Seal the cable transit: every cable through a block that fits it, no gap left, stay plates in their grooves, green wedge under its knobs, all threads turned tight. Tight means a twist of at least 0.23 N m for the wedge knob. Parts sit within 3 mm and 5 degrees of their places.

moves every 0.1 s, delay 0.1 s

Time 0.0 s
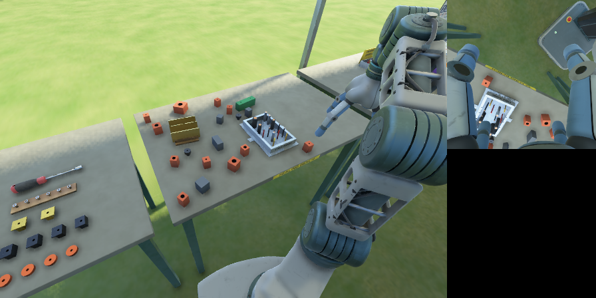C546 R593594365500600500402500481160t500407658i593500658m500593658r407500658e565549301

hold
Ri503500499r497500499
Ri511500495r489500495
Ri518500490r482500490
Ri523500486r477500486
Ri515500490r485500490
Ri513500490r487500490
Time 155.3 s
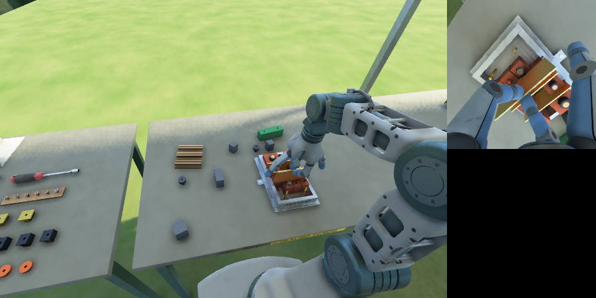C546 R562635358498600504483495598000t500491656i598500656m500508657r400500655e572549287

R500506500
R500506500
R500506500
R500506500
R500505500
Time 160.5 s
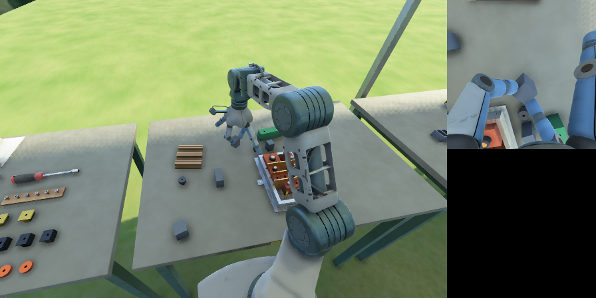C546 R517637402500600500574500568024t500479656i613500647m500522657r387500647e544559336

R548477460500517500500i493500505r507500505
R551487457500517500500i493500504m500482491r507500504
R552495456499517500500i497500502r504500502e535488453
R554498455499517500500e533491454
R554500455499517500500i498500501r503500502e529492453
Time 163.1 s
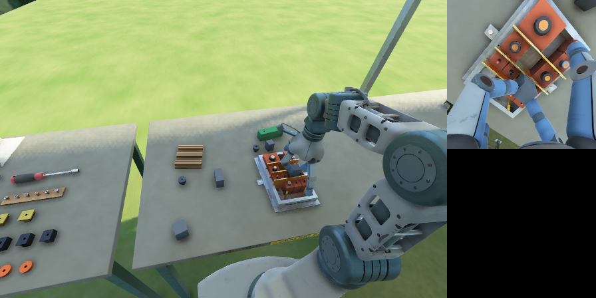C546 R565637362499600503599501515024t500479656i598500656m500522657r403500656e571549292

R500505500
R500505500
R500506500
R500506500
R500506500
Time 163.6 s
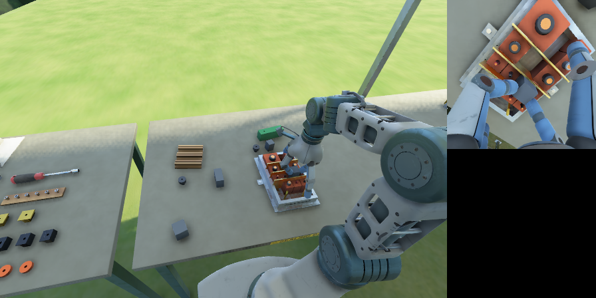C546 R565641362499600503599501515024t500479656i598500656m500522657r403500656e571549293

R500505500
R500503500
R500501500
hold
hold
R500499500t500506498m500489495
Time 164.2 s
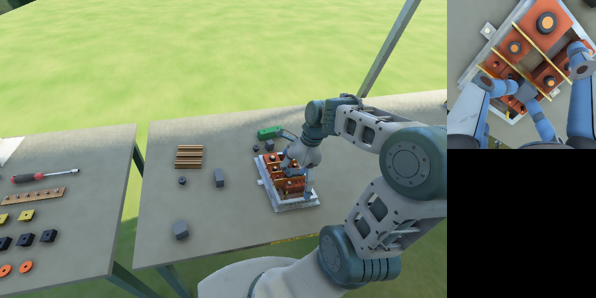C546 R565642362499600503599501515024t500479656i598500656m500522657r403500656e571549293

R499496500t500501499m500498499
R494489501t500498500m500502500
R486484501t500496500m500504500
R469485502499499500500t500492500i505500498m500508500r495500498
R451489503t500480500i515500492m500520500r486500492
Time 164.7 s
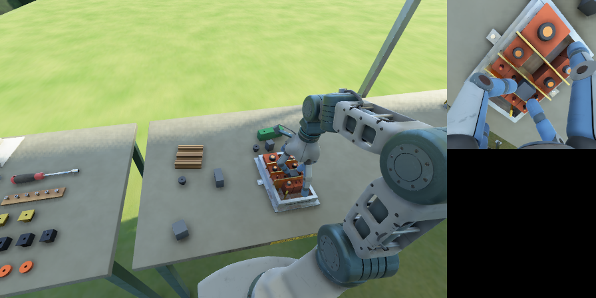C546 R558637362499600503599501515033t500475657i599500656m500526657r402500656e569549293

R438493504499499500500t500480500i517500490m500519500r485500491
R433497504499499500500i513500491r485500491
R432499504499499500500t500493501i508500494m500507500r487500491
R431501504499499500500i506500495r489500491
R431502504499499500500i506500495r492500493
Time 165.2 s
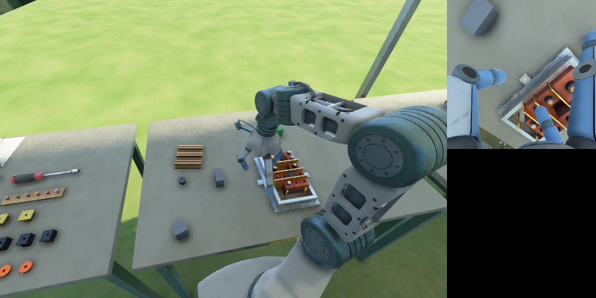C546 R524635364499600501599500517072t500454658i617500645m500545657r381500643e559549303

R433504504499499500500i506500495
R442509503500499500500i505500495
R454513502500499500500i504500496e473507522
R472514501r499500499
R489513501
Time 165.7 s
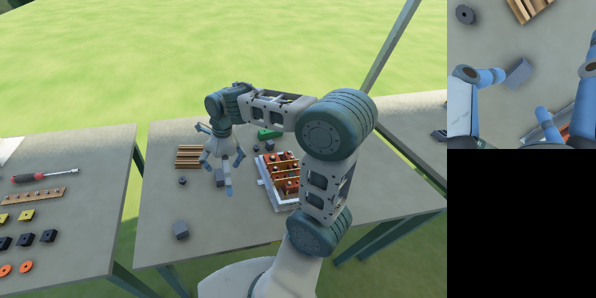C546 R497640366501600500598499518073t500454658i623500639m500546657r376500639e544551316

R498508501
hold
hold
hold
hold
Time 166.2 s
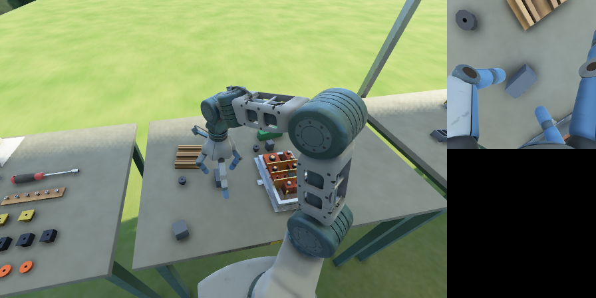C546 R496642366500600500598500518073t500454658i624500638m500546657r376500638e543552317

R500507500t500513500m500489500
R499515499500499500500m500488500
R499518499t500513499m500488500
R500516500t500513499m500488500
R501512500t500513500m500488500
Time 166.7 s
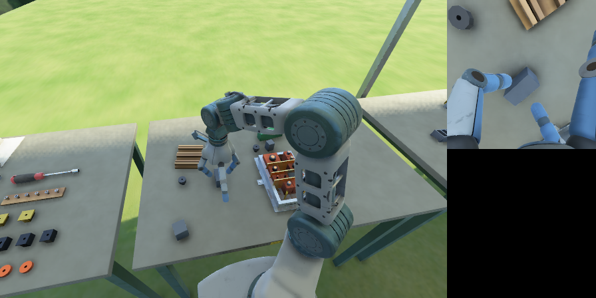C546 R496648366500600500598500519048t500467657i624500638m500534657r376500638e542552318

R500507500m500488500
Rt500502499m500495498r501500500
Rt500507496i497500503m500488495r503500503
Rt500512494i493500506m500483491r507500506
R500499500i493500506m500483493
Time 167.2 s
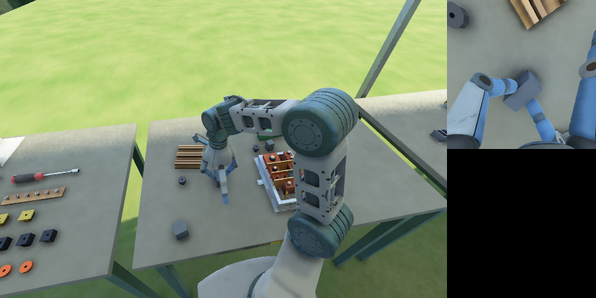C546 R496650366500600500598500519025t500479656i622500640m500522656r379500641e541553319

R500495500i493500506m500484493r507500505
R501489500i493500505r507500505
R503476501i493500505m500483492r507500505
R509465503i493500505r507500505
R527461508i493500505r507500505
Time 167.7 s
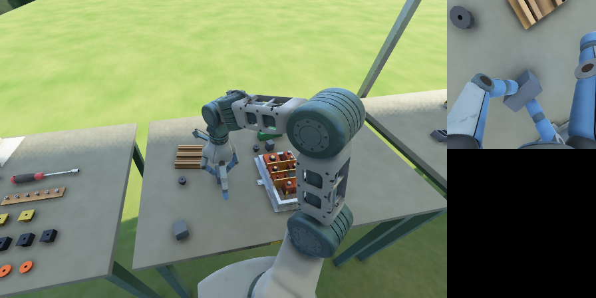C546 R498641366500600501598500519024t500479656i611500649m500522657r389500648e544551316

R546466515i493500504r507500504
R559477519499501500500i497500502r507500504
R563488520
R564495520i498500501r506500503
R564498520
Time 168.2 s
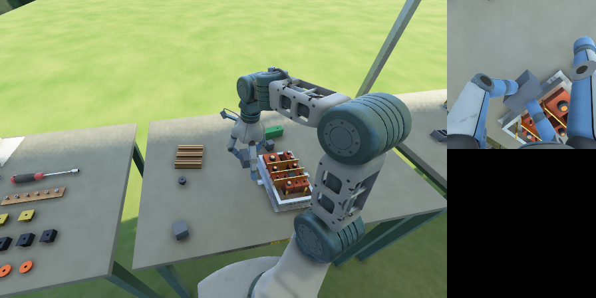C546 R527630375499600500598501519024t500479656i606500652m500522657r398500654e556550311

R564500521i499500500r504500502
R563500521i498500501r503500501e518505506
R556501518i497500501
R546503514
R527505509i497500502
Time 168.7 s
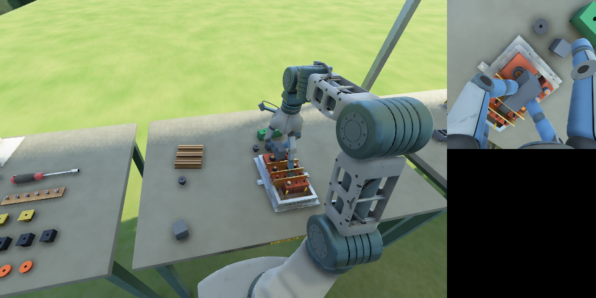C546 R557631385499600499598501519024t500479656i601500654m500522657r403500656e564552315

R513507504i496500502
R504504501
Ri499500500
Ri499500500
R499500500
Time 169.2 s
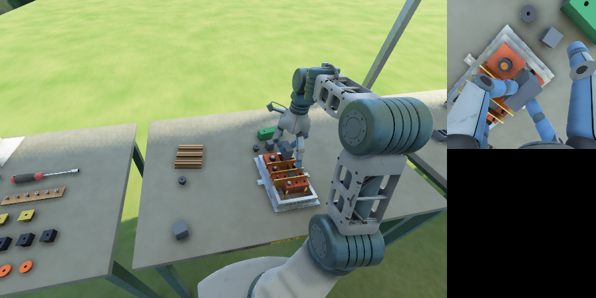C546 R561633386500600500598500518024t500479656i598500656m500522657r403500656e565553315

hold
R499500500501500499500
R498500500502500499500
R498502499502500499500
R499504499
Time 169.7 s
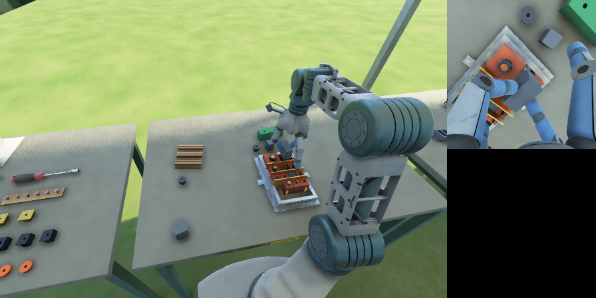C546 R560633386501600502598499519024t500479656i597500656m500522657r403500656e565552314

R500505500
R500506500
R500506500
R500505500
R500505500
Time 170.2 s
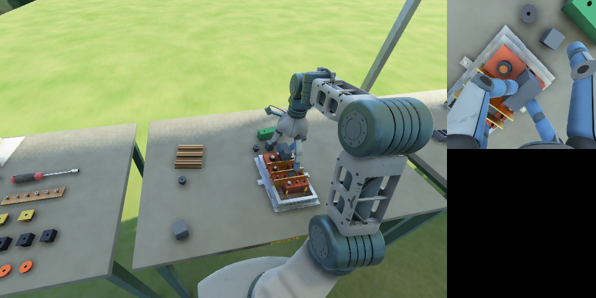C546 R560636386501600502598498518024t500479656i597500656m500522657r403500656e565552315

R500505500
R500506500
R500506500
R500505500
R500505499
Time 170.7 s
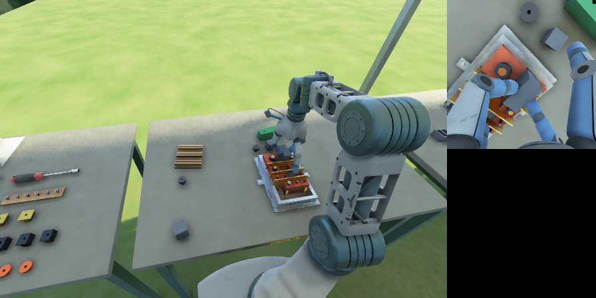C546 R560639386501600502598498518024t500479656i597500656m500522657r403500656e565553316

R500506499
R500506500
R500505500
R500503500
hold
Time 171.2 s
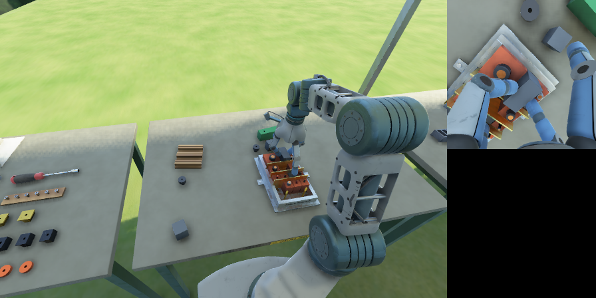C546 R560642386501600502598498518024t500479656i597500656m500522657r403500656e565553317

hold
hold
R500498500t500505498m500491496
R499496500t500499500m500499500
R496490497500497500500t500498500m500502500
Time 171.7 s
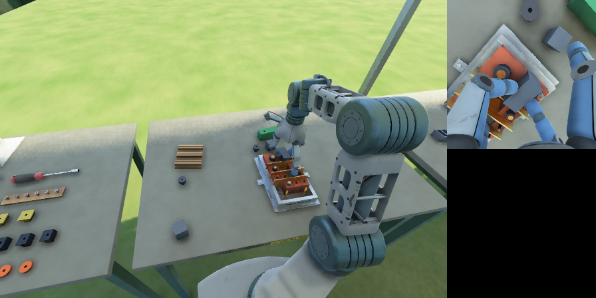C546 R560641386501600502598498518025t500479657i597500656m500523657r403500656e565553316

R491484493500492500500t500496500m500504500
R477484483500485500500t500489500i508500496m500511500r492500496
R464488472499479500500t500477501i515500492m500523501r486500492
R454493466499475499500t500476501i515500491m500524501r481500488
R451497463499473499500t500483500i514500490r483500489
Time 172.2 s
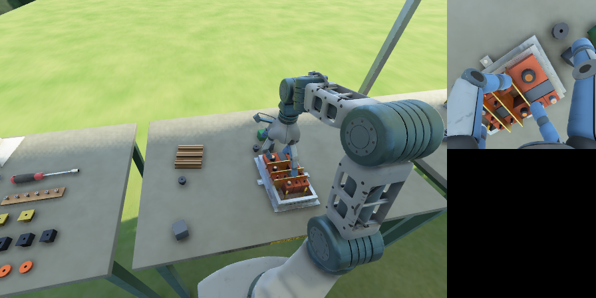C546 R546635375501600502589498546066t500457657i609500650m500542658r391500649e563550307

R449500462499472500500t500492500i513500490r487500491
R449500461499472500500t500497500r491500493
R449500461499472500500
R449500462498472500500i504500497
R449500462498472501500
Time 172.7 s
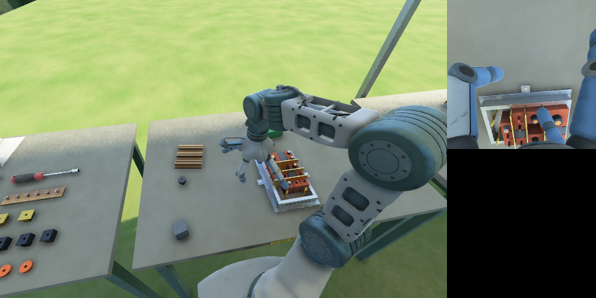C546 R520635355501600502555497584082t500449657i622500640m500550658r377500639e561549300

R448500462499472501500i502500498r499500499
R448500461499472500500
R448500461499472500500
R449500462498472500500
R449500462498472501500
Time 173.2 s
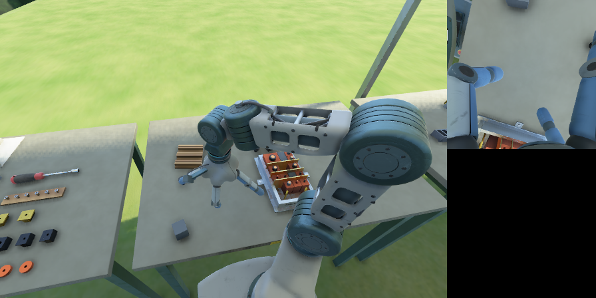C546 R495635337501600502512498599082t500449657i624500638m500550658r376500638e557549302

R449502462499472501500
R451505462499473501500
R457509467499476500500e465504504
R466514475499480500500
R481515485500487501500
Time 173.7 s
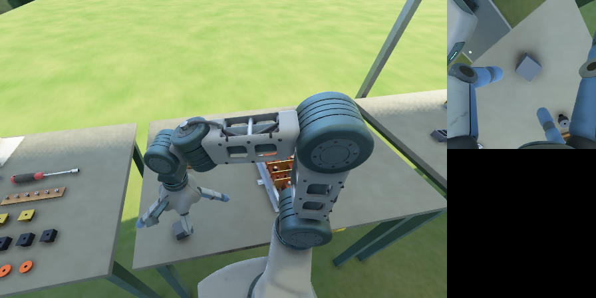C546 R469638317501600500462500592082t500449657i624500638m500550658r376500638e536550308

R491513494500493501500
R499507499500497501500
R501502500
hold
hold
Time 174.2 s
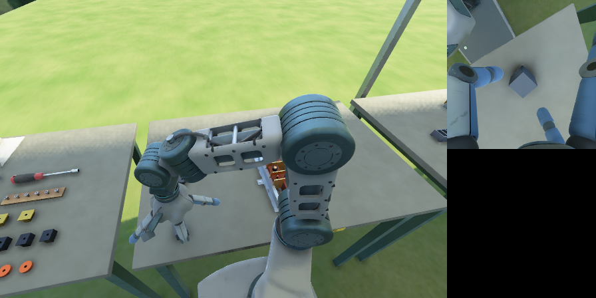C546 R467642316500600501456499590082t500449657i624500638m500550658r376500638e534550308

R499507500t500512500m500488500
R499514500
R499518500499500500500t500512500m500487500
R499517500t500512500m500487500
R500512501t500512500m500487500
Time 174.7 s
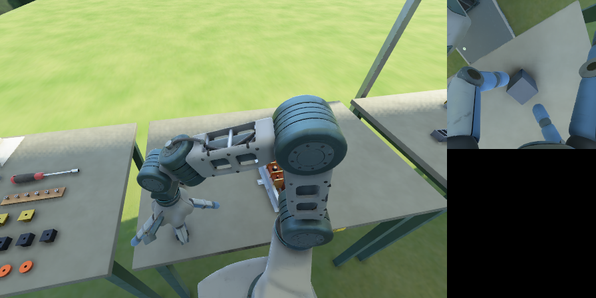C546 R466648315500600500456500590054t500464658i624500638m500537658r376500638e531551308

R500506500t500502500m500496499
R500502500t500506498i498500502m500490497r501500501
Rt500502499i499500500m500496499r500500499
Rt500508498i498500502m500490497r502500501
R500499500t500510496i495500504m500485494r506500505
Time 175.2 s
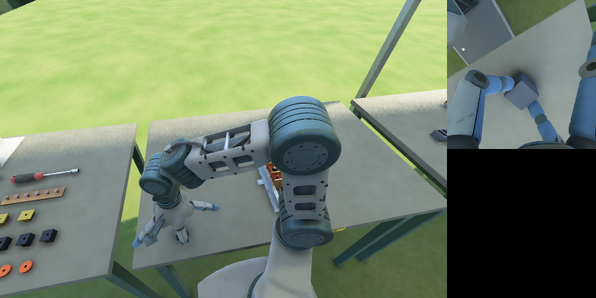C546 R466650316500600500456500590036t500472657i623500639m500527657r377500639e530551309

R500495500t500512495i493500506m500483492r507500505
R501489501t500511496i493500506r507500505
R504476502500497500500i493500505r507500505
R509466505500492500500i493500505r507500505
R524464515500486500500i493500505
